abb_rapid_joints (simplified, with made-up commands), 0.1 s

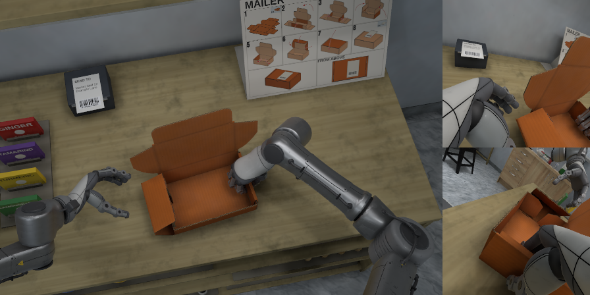R joints 38 47 -40 93 91 -75 -62, 597 -228 19, 0 0 -100, -13 99 -1, 4, tips 17 43 132, 25 63 134, 6 63 134, -11 63 130. L joints 62 63 -94 111 15 -12 135, 599 89 126, -17 -77 -62, -98 7 19, 83, tips 10 -1 134, 25 -101 136, 6 -101 136, -12 -101 131. Torso joints 755. Base. Camera 162 -68 1298, 40 -8 -91, -20 -98 0
T_ROB_R: MoveAbsJ [37.8,46.9,-40.1,92.8,91.2,-74.7,-61.6], v10, fine, tool0;
T_ROB_R: g_MoveTo 3.6;
T_ROB_R: Set_thumb [17.5,42.9,131.9];
T_ROB_R: Set_index [25.0,62.7,134.5];
T_ROB_R: Set_middle [6.4,62.8,133.9];
T_ROB_R: Set_ring [-11.3,63.0,130.1];
T_ROB_L: MoveAbsJ [61.8,62.9,-94.2,111.3,14.7,-11.9,134.6], v10, fine, tool0;
T_ROB_L: g_MoveTo 83.5;
T_ROB_L: Set_thumb [10.5,-1.0,134.1];
T_ROB_L: Set_index [24.6,-100.8,135.7];
T_ROB_L: Set_middle [6.4,-100.5,135.6];
T_ROB_L: Set_ring [-11.8,-101.4,130.9];
Set_torso [755.3];
Set_base [0.0,0.0,0.0];

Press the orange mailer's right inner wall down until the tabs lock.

T_ROB_R: MoveAbsJ [37.8,46.8,-40.2,92.5,91.1,-74.6,-61.7], v20, fine, tool0;
T_ROB_R: g_MoveTo 0.0;
T_ROB_R: Set_thumb [10.5,63.9,122.9];
T_ROB_R: Set_index [22.5,47.0,128.1];
T_ROB_R: Set_middle [5.5,52.8,127.9];
T_ROB_R: Set_ring [-11.3,61.4,129.8];
T_ROB_L: MoveAbsJ [56.9,58.4,-89.1,105.7,16.2,-11.6,137.1], v300, fine, tool0;
T_ROB_L: g_MoveTo 83.1;
T_ROB_L: Set_thumb [10.1,-1.1,134.1];
T_ROB_L: Set_index [24.6,-101.0,135.7];
T_ROB_L: Set_middle [6.4,-100.7,135.6];
